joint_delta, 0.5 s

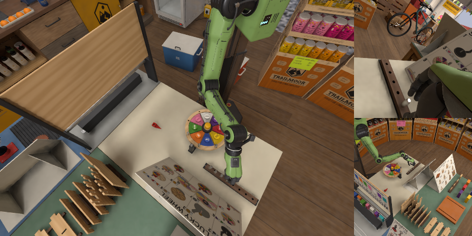R joints 16 16 88 -65 16, 586 -307 73, 6 -10 -99, 96 -28 9, 30, tips 15 24 124, 24 70 125, 6 70 125, -10 40 66. Torso joints 829. Base. Camera 630 -526 849, -46 9 -89, 31 95 -6

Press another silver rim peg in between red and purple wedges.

R541500427534490499t500499500i500500500m500500500r500500500
